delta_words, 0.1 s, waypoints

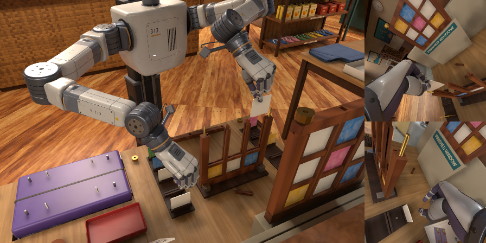R -8 567 471, 0 100 0, 89 0 -46, 9, tips 15 29 125, 15 64 126, 6 43 74, -10 40 66, -22 40 59. L 214 395 634, 28 96 1, -50 14 86, 0, tips 15 -39 124, 17 -51 126, 6 -45 62, -10 -42 56, -22 -41 51. Base. Camera 719, -2 60 80, 100 3 0

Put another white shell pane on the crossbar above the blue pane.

R right 0 close 1t500500500i500499500m500500500r500500499l500500500 L left 1 down 17 tipaway 0t503488496i502511495m500501500r500500500l500500500 B500500500
